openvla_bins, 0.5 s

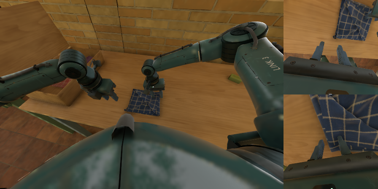R 97 9 587, 30 64 71, -93 4 36, 41. L -140 15 436, 21 46 86, 96 8 -28, 39. Base. Head -8 52. Camera 494, 0 -61 -79

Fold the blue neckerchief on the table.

124 129 131 128 128 128 66 128 128 128 128 128 128 91 128 128 128 128 128
